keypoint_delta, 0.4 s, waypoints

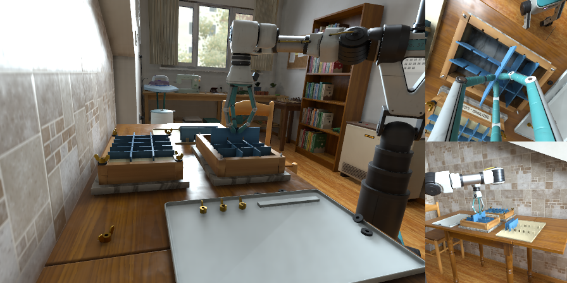R 86 167 792, 1 100 3, 25 3 -97, 6, tips 0 -7 199, 9 5 199, -9 6 199. Base. Camera 288, 1 26 97, 100 -5 0

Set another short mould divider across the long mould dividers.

R499513500502500495499499507t500507498i496494498m504495498 B500501500
